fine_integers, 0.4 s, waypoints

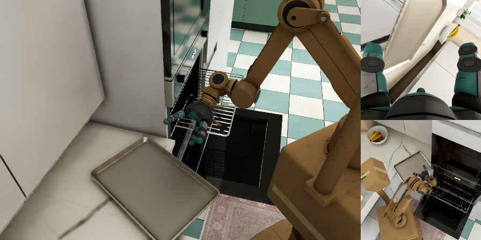R 369 422 131, -34 81 -48, -20 43 88, 133, tips 0 -81 120, 70 40 120, -70 40 120. Camera -274 791 874, 65 -35 -68, -47 -88 0
36895,42184,13118,5253,-24861,-14862,13280,0,-8063,11952,6958,4017,11960,-6956,4016,11961

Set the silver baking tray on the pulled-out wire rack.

36884,42198,3749,5239,-24870,-14851,13280,0,-8064,11950,6951,4013,11965,-6951,4013,11965
